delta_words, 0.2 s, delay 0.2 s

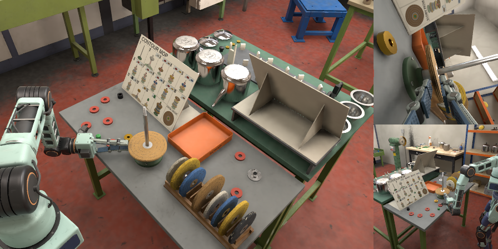R -226 977 827, 100 1 5, 1 -100 0, 18. Base. Camera 1046, 3 71 70, 100 -4 0

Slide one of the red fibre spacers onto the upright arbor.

R left 27 up 2 away 4 tipaway 8 cw 3 tipleft 5 open 40 B500500500
